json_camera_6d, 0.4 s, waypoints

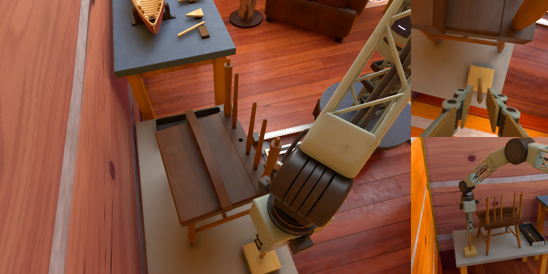R 164 261 638, 5 57 82, 95 -29 14, 30. Base. Camera 1398, -6 -57 -82
{"arm": {"position": [0.164, 0.261, 0.638], "rotation": [-0.321, -0.768, 0.554, 0.946, -0.291, 0.144], "gripper": 0.030}, "base": [0.000, 0.000, 0.000]}

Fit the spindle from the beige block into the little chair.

{"arm": {"position": [0.165, 0.261, 0.638], "rotation": [-0.321, -0.767, 0.555, 0.946, -0.291, 0.145], "gripper": 0.000}, "base": [0.000, 0.000, 0.000]}
